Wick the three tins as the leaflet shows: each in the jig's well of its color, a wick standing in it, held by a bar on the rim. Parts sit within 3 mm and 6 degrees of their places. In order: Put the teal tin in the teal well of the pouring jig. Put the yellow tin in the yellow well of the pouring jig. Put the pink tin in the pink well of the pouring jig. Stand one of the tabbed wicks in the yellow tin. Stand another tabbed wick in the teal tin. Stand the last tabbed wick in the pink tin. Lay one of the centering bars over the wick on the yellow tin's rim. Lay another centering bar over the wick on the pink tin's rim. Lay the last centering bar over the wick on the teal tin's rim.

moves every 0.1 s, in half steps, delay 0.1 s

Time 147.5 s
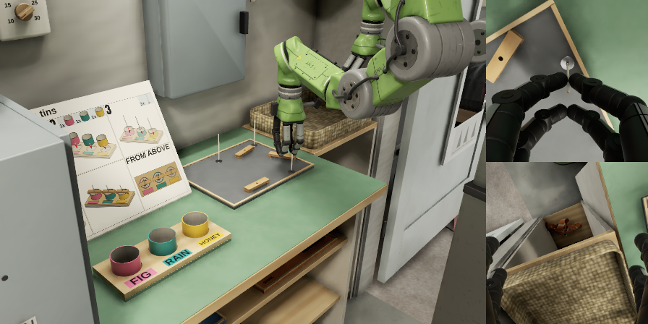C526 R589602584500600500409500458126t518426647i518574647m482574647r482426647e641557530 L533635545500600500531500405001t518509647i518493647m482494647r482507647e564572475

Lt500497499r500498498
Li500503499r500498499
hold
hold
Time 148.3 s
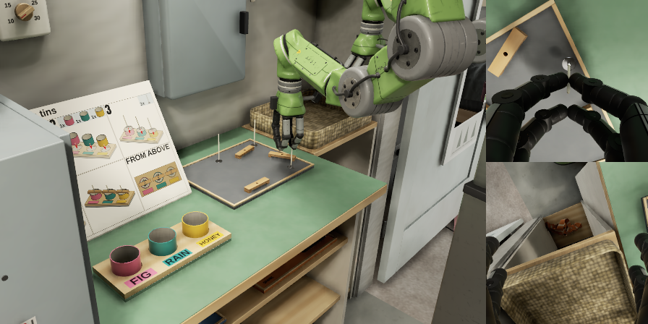C526 R589602584500600500409500458126t518426647i518574647m482574647r482426647e641557530 L532629544500600501531500405000t518509646i518494647m482494647r482508646e564571474

L454448439
L440472421
L433490414
L432500412
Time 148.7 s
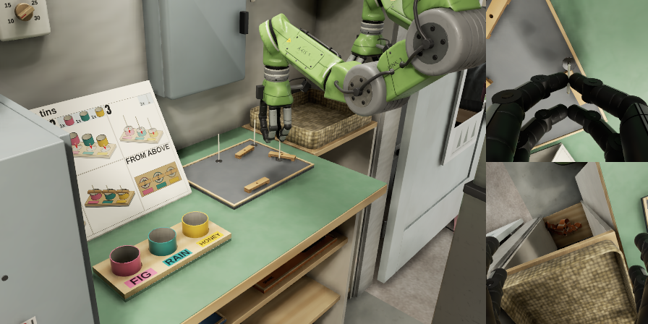C526 R589602584500600500409500458126t518426647i518574647m482574647r482426647e641557530 L521619530501600501531501405000t518509646i518494647m482494647r482508646e565567469

L433504409
Re500498500 L433504409e501512490
Re500496500 L431502410e495514496
L432502412
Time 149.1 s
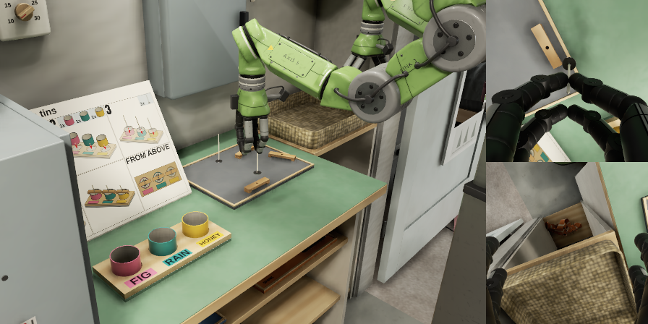C526 R589602584500600500409500458126t518426647i518574647m482574647r482426647e641557530 L507619511501600501531501405000t518509646i518494647m482494647r482508646e567569465

L431502410
L431504410
L431504410
L433504409
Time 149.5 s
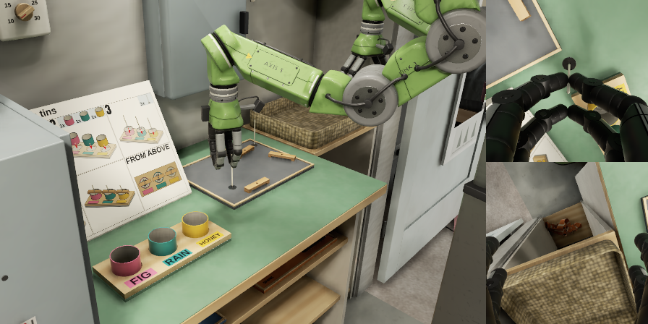C526 R589602584500600500409500458126t518426647i518574647m482574647r482426647e641557529 L492619492501600501531501405000t518509646i518494647m482494647r482508646e563570465

L434506411
L436512414
L449532433
L465550453
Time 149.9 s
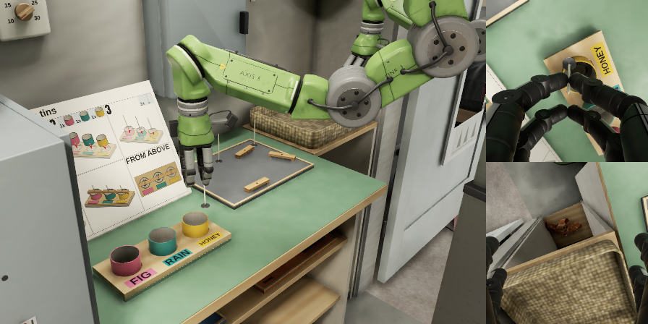C526 R589602584500600500409500458126t518426647i518574647m482574647r482426647e641557529 L478621474501600501531501405000t518509646i518494647m482494647r482508646e554570465

L485552477
L495542491
L501524497
hold
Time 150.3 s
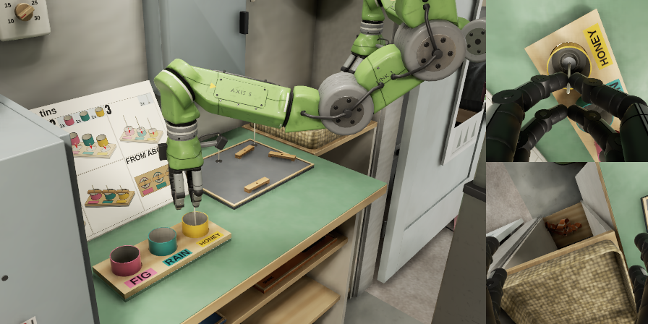C526 R589602584500600500409500458126t518426647i518574647m482574647r482426647e641557529 L474631470501600501531500405000t518509646i518494647m482494647r482508646e550574464

hold
hold
L501510502501498502500e504492500
L501516502502498503500e509496500
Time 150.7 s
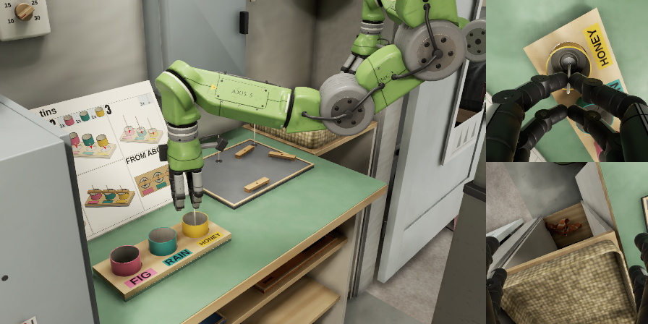C526 R589602584500600500409500458126t518426647i518574647m482574647r482426647e641557529 L474631470500600501531500405000t518509646i518494647m482494647r482508646e550574464

Re500498500 L502516499e506504499
L503516498i500503499
Lt500499500i500501500m500501500r500499500
Lt500501500i500499500m500499500r500501500
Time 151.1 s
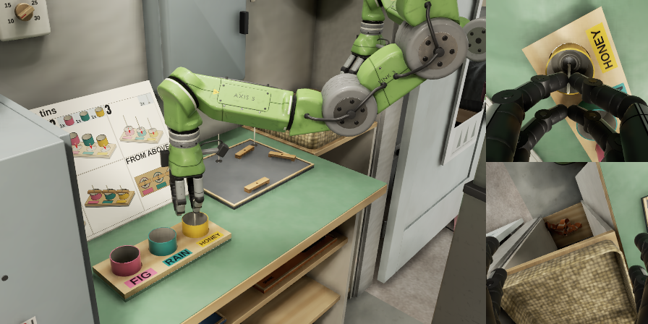C526 R589602584500600500409500458126t518426647i518574647m482574647r482426647e641556529 L474634470499600501531501405000t518509646i518493647m482494647r482508646e552574464

Lt500502500i500499500m500498500r500502500
Lt500502500i500498500m500498500r500502500
Lt500503500i500497500m500497500r500503500
Lt500506500i500492500m500491500r500506500
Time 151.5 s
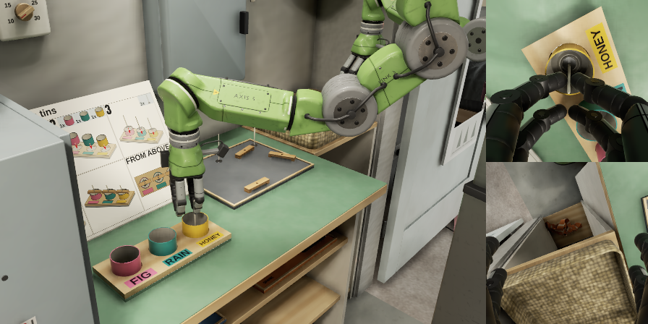C526 R589602584500600500409500458126t518426647i518574647m482574647r482426647e641556529 L474634470499600501531501405003t518511647i518492647m482492647r482510647e552574464

Lt500505500
Lt500503500
Lr500502500
hold
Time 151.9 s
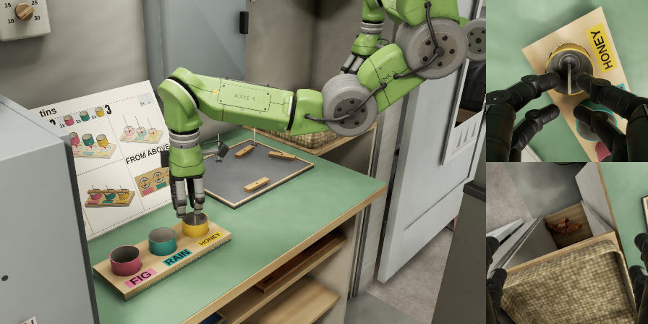C526 R589602584500600500409500458126t518426647i518574647m482574647r482426647e641556529 L474634470499600501531501405015t518516647i518485647m482484647r482515647e552574464

hold
L500484500t500501500i500498500m500499500r500502500
L502464503t500502500m500498500
L504446516500502500500r500502500
L504436532500506500500
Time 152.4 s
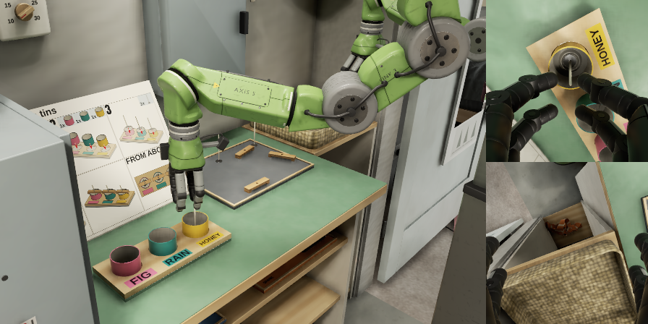C526 R589602584500600500409500458126t518426647i518574647m482574647r482426647e641556529 L475629471499600501531502405018t518517647i518483647m482483647r482517647e552573464

L506450556499518503500
L511474577501528506500
L512492592501534506500
L514500600501534506500
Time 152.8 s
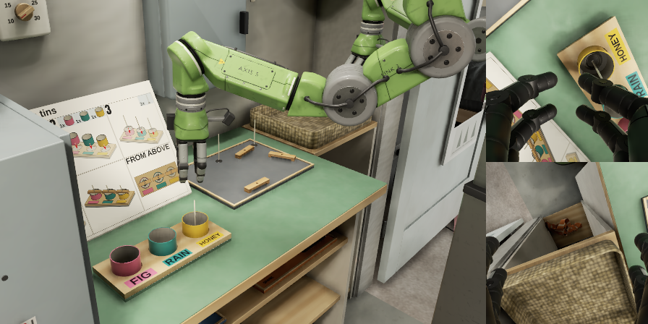C526 R589602584500600500409500458126t518426647i518574647m482574647r482426647e641556529 L476620484495600501517502401019t518518647i518483647m482482647r482518647e553570466

L514504602503534505500
L514506602503534505500
L512504603504534507500
L514504602502534508500
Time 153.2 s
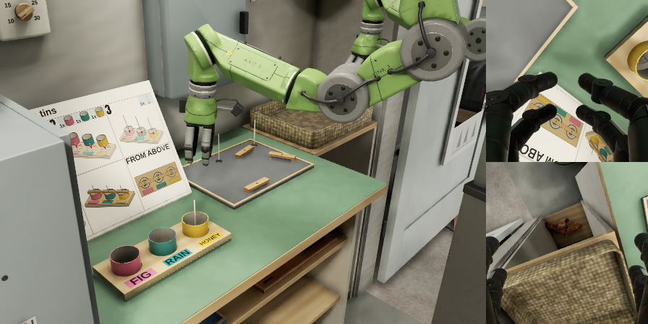C526 R589602584500600500409500458126t518426647i518574647m482574647r482426647e641556529 L479620507492600503491503400019t518518647i518483647m482482647r482518647e552571470

L514504602502534508500
L514504602503534505500
L514504602503534505500
L513504601504534507500
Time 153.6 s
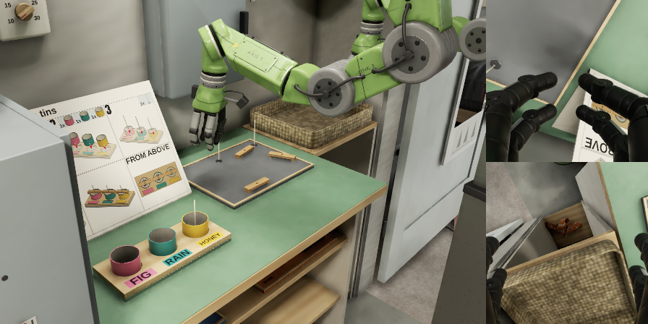C526 R589602584500600500409500458126t518426647i518574647m482574647r482426647e641556529 L481621529488599507466502406019t518518647i518483647m482482647r482518647e549571477

L514504602504534507500
L513504601502532508500
L512504594502530508500
L510504584503528505500
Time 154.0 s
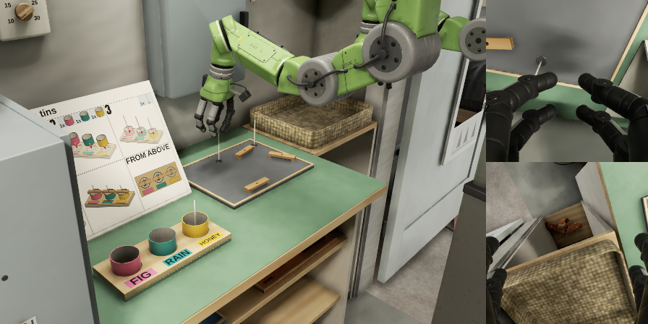C526 R589602584500600500409500458126t518426647i518574647m482574647r482426647e641556529 L484622552485598511443500418019t518518647i518483647m482482647r482518647e546569487

L507510558502520503500
L505516529504510503500
L502512508503504501500
hold
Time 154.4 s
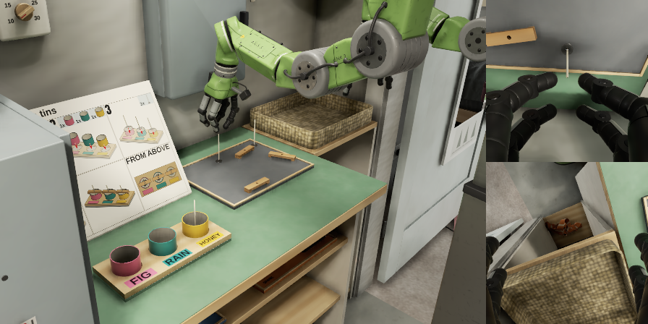C526 R589602584500600500409500458126t518426647i518574647m482574647r482426647e641556529 L485624563485598513434500425019t518518647i518483647m482482647r482518647e544568495

hold
hold
L497514499
L497528502501498502500t500498500i500502500m500503500r500498500
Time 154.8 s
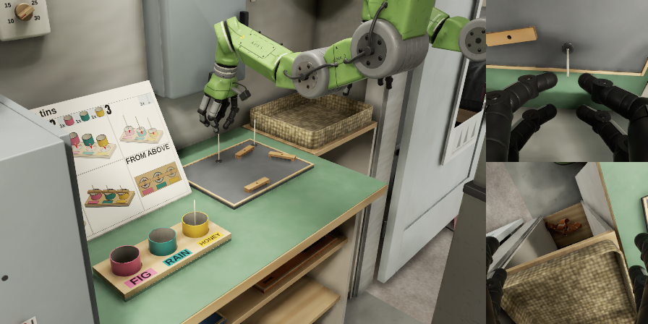C526 R589602584500600500409500458126t518426647i518574647m482574647r482426647e641556529 L485624563485598514433500425019t518518647i518483647m482482647r482518647e543568494

L497536502i500504499m500504499r500497500
L497536502i500502500m500502500r500498500
L495532503t500499500
L497526502i500499500
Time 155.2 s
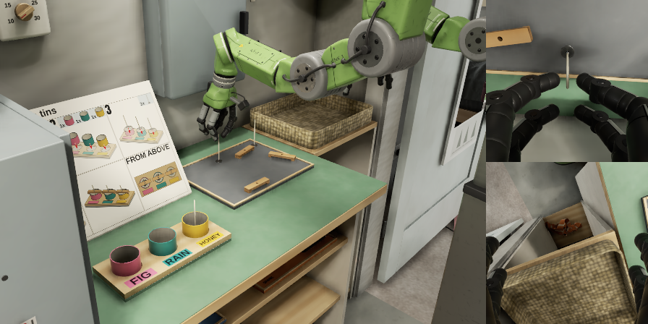C526 R589602584500600500409500458126t518426647i518574647m482574647r482426647e641556529 L484632564484598514434500425015t518516647i518485647m482485647r482516647e543569495

L500516500
hold
hold
Lt500497500i500503500m500504500r500497500
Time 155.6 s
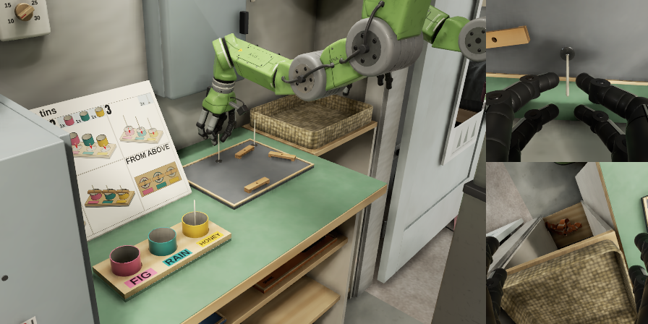C526 R589602584500600500409500458126t518426647i518574647m482574647r482426647e641556529 L484634564484598514434500425015t518516647i518484647m482484647r482516647e542570496

Lt500495500i500505500m500506500r500495500
Lt500495500i500505500r500495500
Lt500495500i500505500m500506500r500495500
Lt500495500i500505500m500506500r500495500
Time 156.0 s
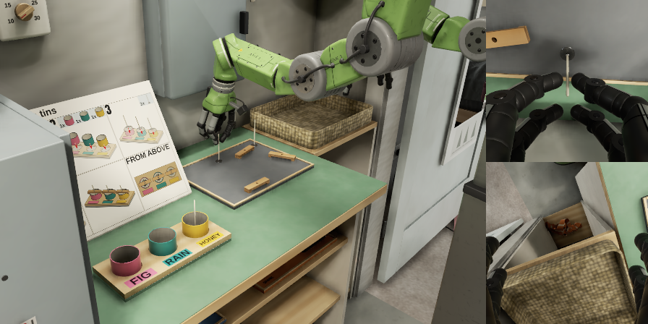C526 R589602584500600500409500458126t518426647i518574647m482574647r482426647e641556529 L484634564484598514434500425006t518511647i518489647m482489647r482511647e542570496

Lt500495500i500505500m500506500r500495500
Lt500496500i500505500r500495500
Lt500499499i500503498m500503498r500498499
hold
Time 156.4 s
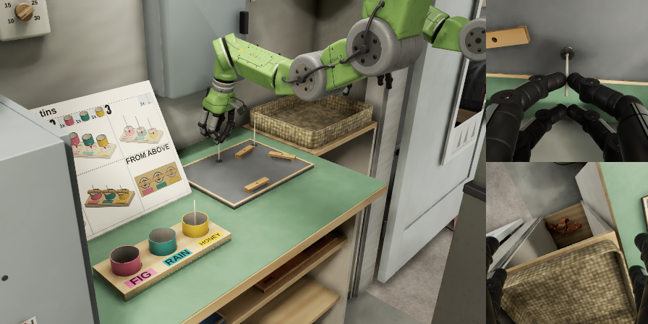C526 R589602584500600500409500458126t518426647i518574647m482574647r482426647e641556529 L484634564484598514434500425000t518507647i518491648m482494648r482507647e542570496

hold
Li500502499
L501498497
L501482497
